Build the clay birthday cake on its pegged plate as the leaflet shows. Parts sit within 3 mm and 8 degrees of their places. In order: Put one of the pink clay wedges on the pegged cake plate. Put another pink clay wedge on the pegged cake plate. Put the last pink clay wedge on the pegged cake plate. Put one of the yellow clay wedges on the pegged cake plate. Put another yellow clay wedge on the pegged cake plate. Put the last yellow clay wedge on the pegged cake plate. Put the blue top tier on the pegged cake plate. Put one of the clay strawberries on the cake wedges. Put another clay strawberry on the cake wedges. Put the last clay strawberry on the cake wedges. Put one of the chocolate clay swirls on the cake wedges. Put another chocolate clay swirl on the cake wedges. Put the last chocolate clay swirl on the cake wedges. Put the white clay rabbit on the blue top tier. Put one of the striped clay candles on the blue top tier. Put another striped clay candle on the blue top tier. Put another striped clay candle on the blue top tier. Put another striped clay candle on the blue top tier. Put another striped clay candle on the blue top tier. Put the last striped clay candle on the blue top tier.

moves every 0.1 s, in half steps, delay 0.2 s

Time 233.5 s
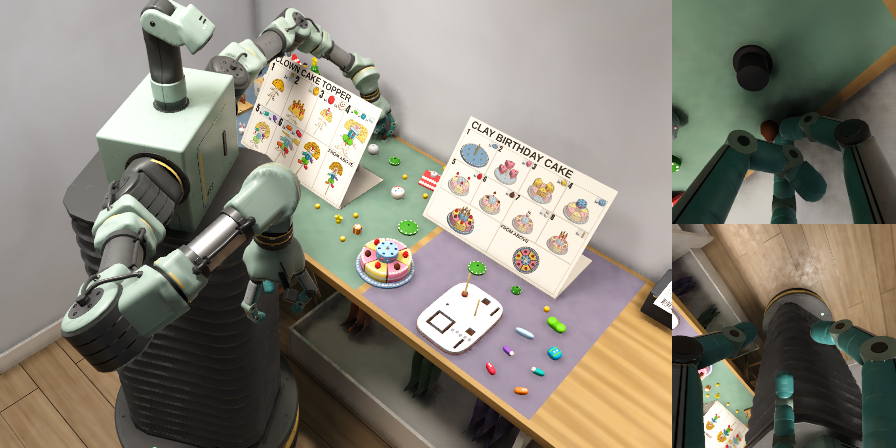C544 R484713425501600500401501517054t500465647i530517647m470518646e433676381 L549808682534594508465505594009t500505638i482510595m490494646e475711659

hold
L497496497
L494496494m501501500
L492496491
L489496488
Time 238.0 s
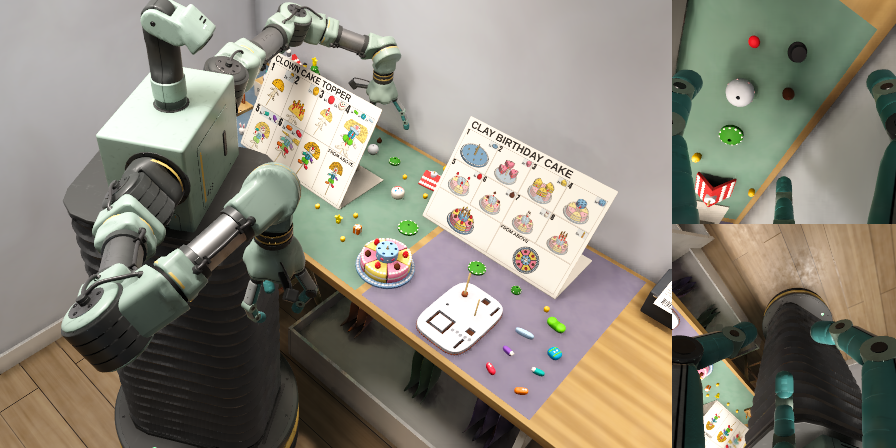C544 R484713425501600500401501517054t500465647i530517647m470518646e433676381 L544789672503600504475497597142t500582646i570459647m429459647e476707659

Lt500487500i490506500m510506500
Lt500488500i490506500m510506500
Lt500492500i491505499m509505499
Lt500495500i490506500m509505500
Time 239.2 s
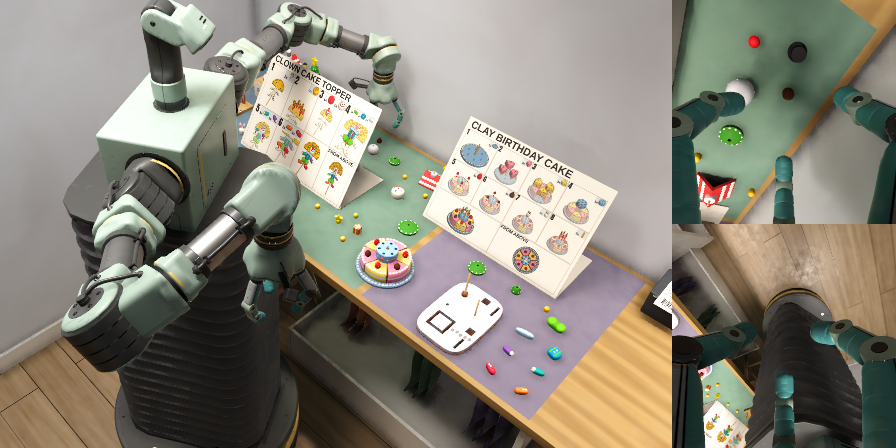C544 R484713425501600500401501517054t500465647i530517647m470518646e433676381 L544789672503600504475497597075t500552647i535480643m463479644e476707658

Lt500488493i490506494m510506492
Lt500488490i491505498m509505496
Lt500488488i495503499m508504499
Lt500489492i496502499
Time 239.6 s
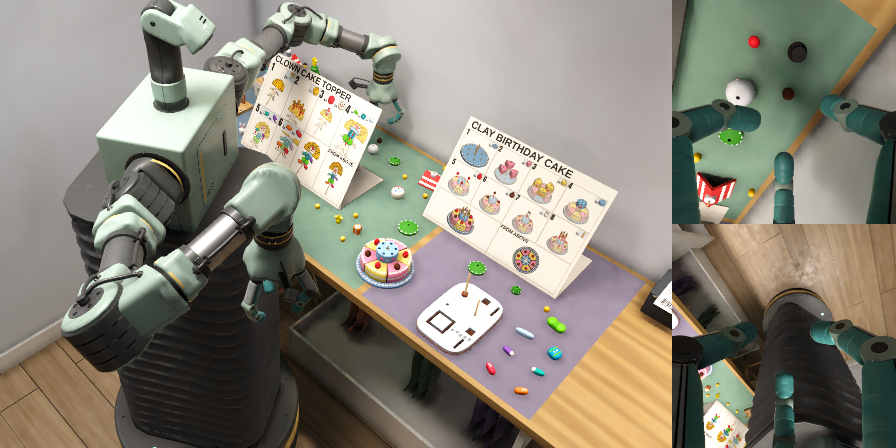C544 R484713425501600500401501517054t500465647i530517647m470518646e433676381 L544789672503600504475497597045t500538640i523487633m476486633e476707658

Lt500492496
Lt500494499i499501500
Lt500495500
Lt500500501i499500500m501501499
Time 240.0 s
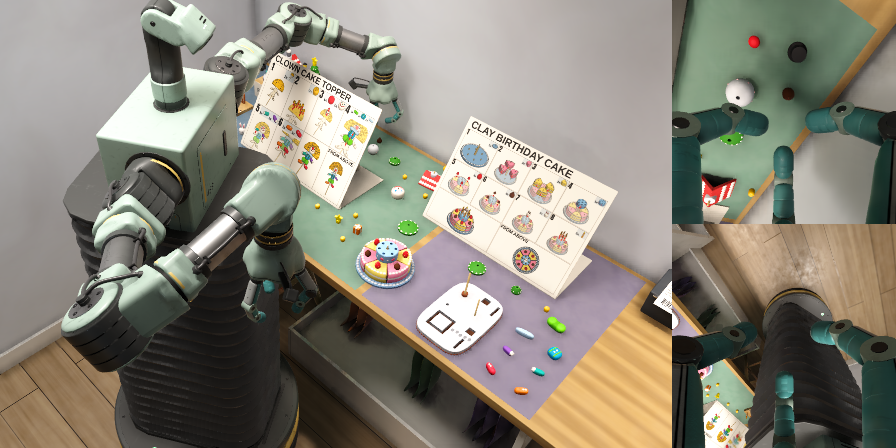C544 R484713425501600500401501517054t500465647i530517647m470518646e433676381 L544789672503600504475497597031t500526633i519489632m481489633e476707659

Lt500497500i499500500m500501500
hold
hold
hold
L501512504500508500500i501500500
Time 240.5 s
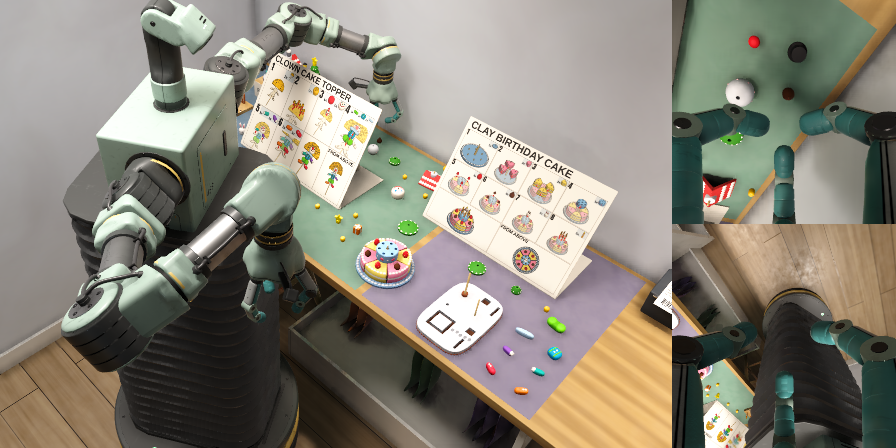C544 R484713425501600500401501517054t500465647i530517647m470518646e433676381 L544789672503600504475497597027t500522633i519489632m481489633e476707659

L504528508499516502500
L506548513499528504500
L508564513496534505500
L504572512497532503500
L502574507497526503500
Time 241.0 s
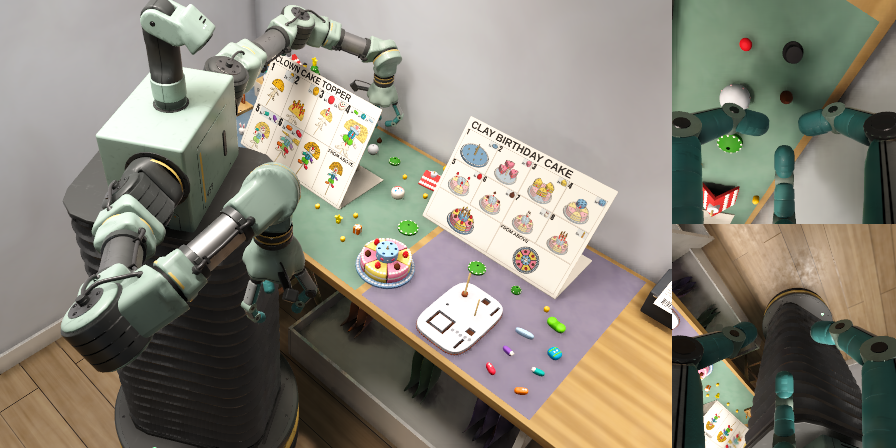C544 R484713425501600500401501517054t500465647i530517647m470518646e433676381 L545795673502600503485498599028t500522633i519489633m481489633e480709657

L499568502
L498558499500508500500
L496546499
L496534499
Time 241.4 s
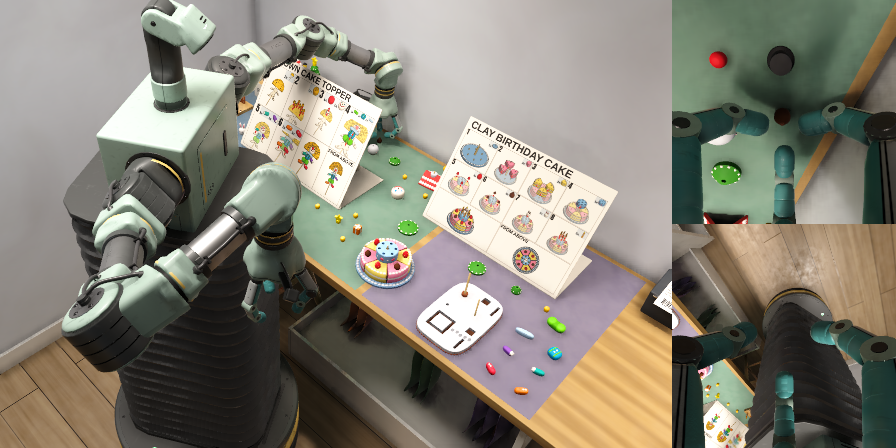C544 R484713425500600500401501517054t500465647i530517647m470518646e433676381 L546806674501600501497499600028t500522633i519489633m481490633e485715653

hold
hold
hold
hold
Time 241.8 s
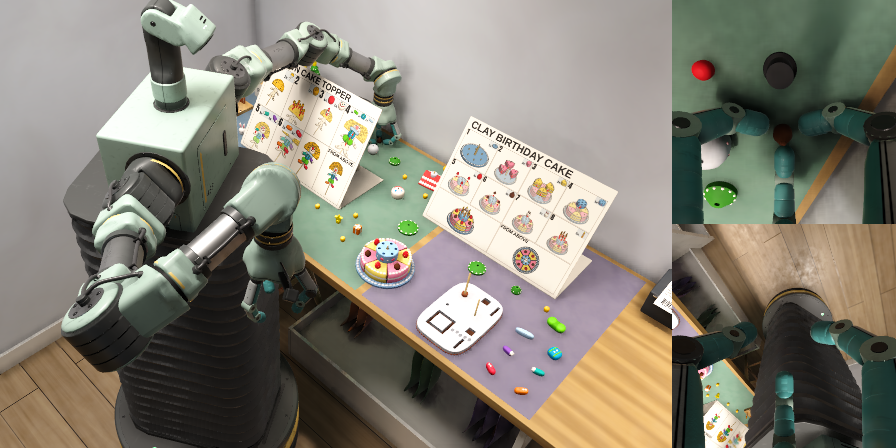C544 R484713425501600500401501517054t500465647i530517647m470518646e433676381 L546811674501600501497499600028t500522633i519489633m481490633e487717652

L499500497m500499500
hold
hold
L498500499
Li499500501
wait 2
Lt500495500i496502500m504502500
hold
Li496502500m504503500
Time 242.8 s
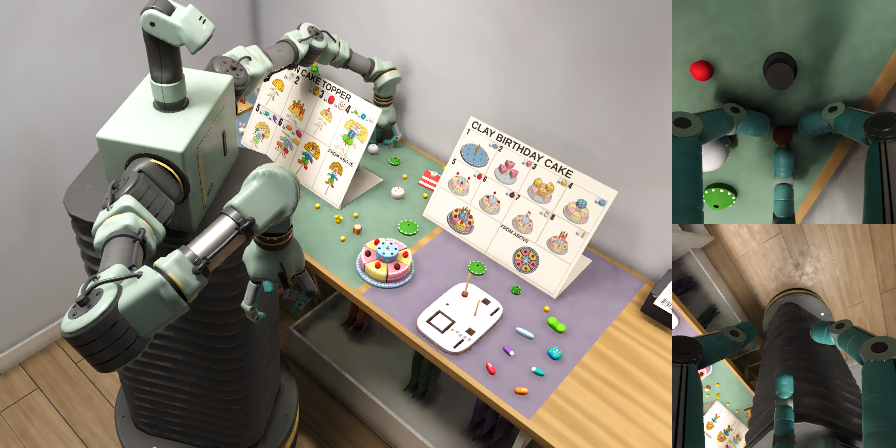C544 R484713425501600500401501517054t500465647i530517647m470518646e433676381 L546811674501600501497499600025t500521633i518490632m482489632e487718652

Lt500496500i496502500m504503500
Lm504502500
Lt500496500i497502500m504502500
Lt500501500i500500501m501500500
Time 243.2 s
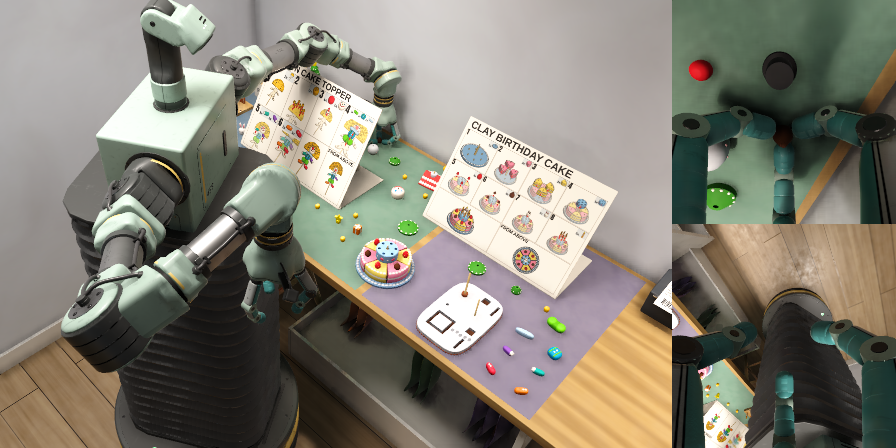C544 R484713425501600500401501517054t500465647i530517647m470518646e433676381 L546811674501600501497499600014t500515632i513492632m487492632e487718652

Lt500499498i498501498m502502498
Lt500498498i496502497m504502497
L498490499
L498474499i496502499
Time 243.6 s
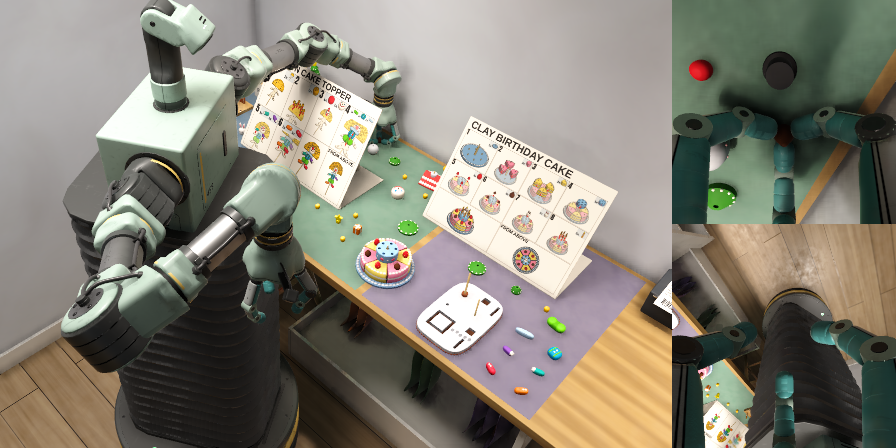C544 R484713425501600500401501517054t500465647i530517647m470518646e433676381 L546811674501600501497499600013t500515632i513493631m488493632e487718652

L499448497
L500418494
L507400471
L521396435
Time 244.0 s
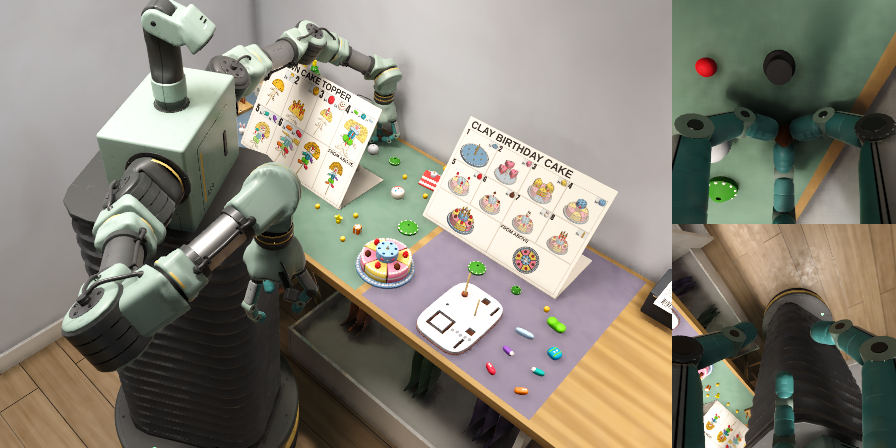C544 R484713425500600500401500517054t500465647i530517647m470518646e433676381 L546806674501600501497499600012t500514632i512493632m488493631e485715654

L537408394
L551426359
L554444341497510501500
L552458330494528504500
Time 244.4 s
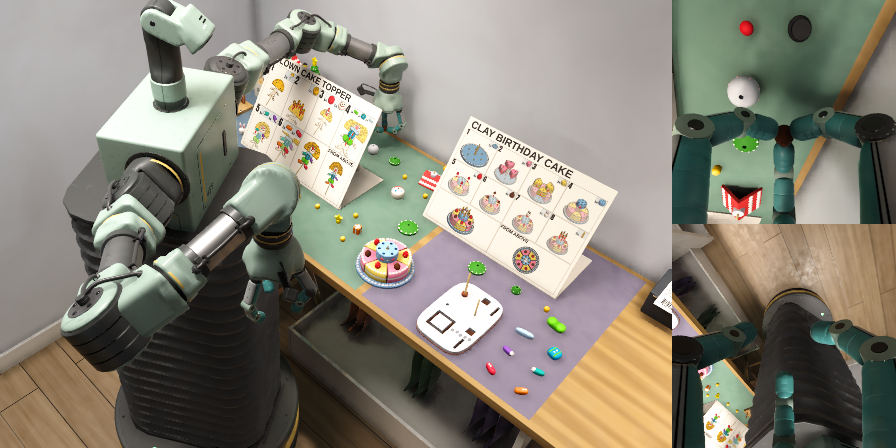C544 R484713425501600500401501517054t500465647i530517647m470518646e433676381 L550792662502600501497499600012t500514632i512493632m488493631e483709655

L544470334487550506500
L534476341480570508500e569500457
L522484345476578509500
L513486340477576507500
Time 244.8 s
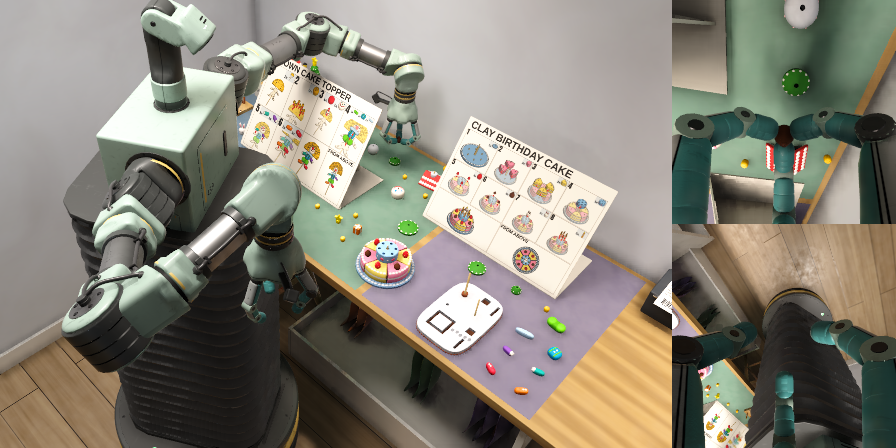C544 R484713425500600500401500517054t500465647i530517647m470518646e433676381 L558787638499600497516503599012t500514632i512493632m488493631e491710651

L501488330479560506500
L494490319i496502497m503502499
L486492312
L480494310
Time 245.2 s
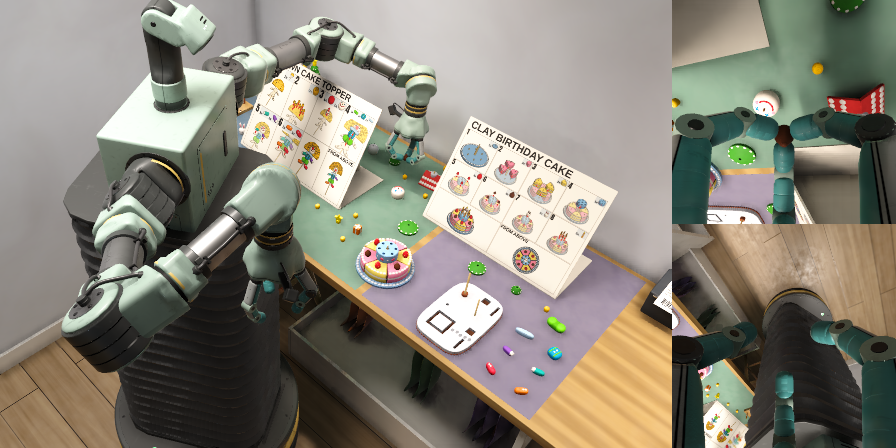C544 R484713425500600500401500517054t500465647i530517647m470518646e433676381 L559786613493599487548515587012t500514632i512493632m488493632e500710645

L474498310
L471500314
L468502321
L467504331
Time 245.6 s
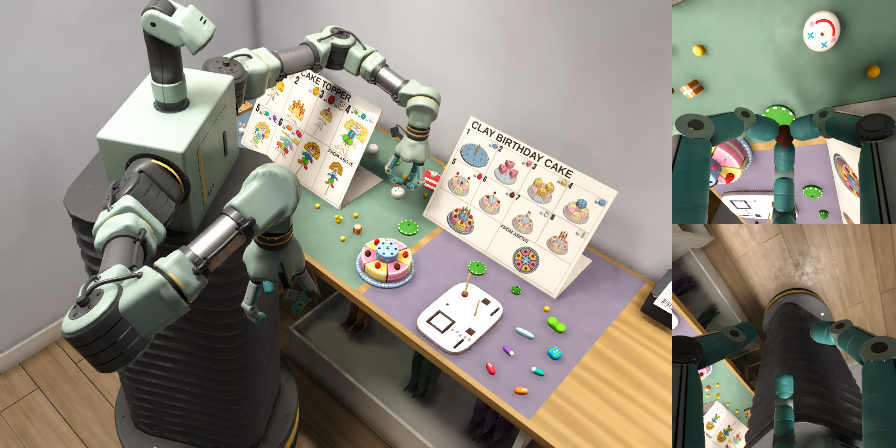C544 R484713425500600500401501517054t500465647i530517647m470518646e432676381 L557786585492599487550516585012t500514632i512493631m488493632e508713637

L468506348e558518420
L468508367
L471508391
L476508414
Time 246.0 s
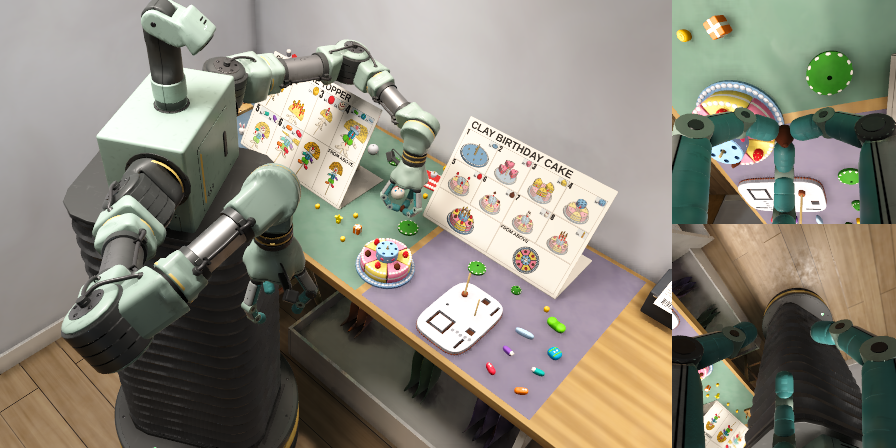C544 R484713424501600500401501517054t500465647i530517647m470518646e432676381 L553787561492599487550516585012t500514632i512493631m488493632e517716625

L480506439
L489502463
Li497502498m504503498
hold
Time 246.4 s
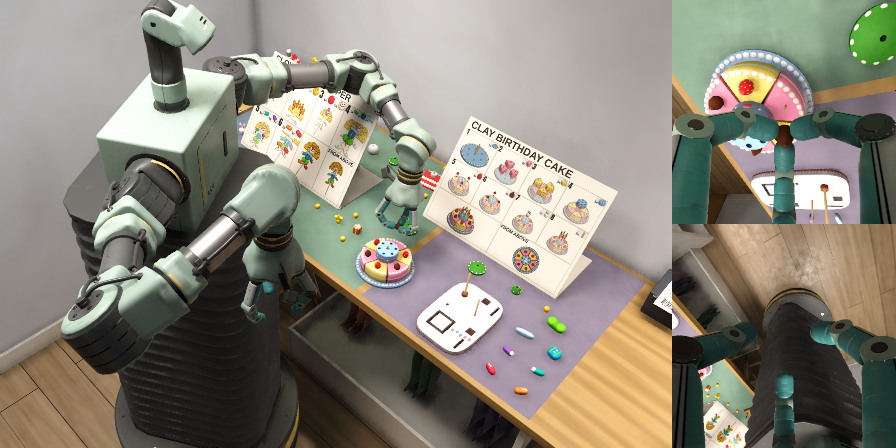C544 R484713424501600500401501517054t500465647i530517647m470518646e432676381 L550788550492599487550516585012t500514632i512493631m488493632e521718618

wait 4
L499498504
L499500504
hold
hold
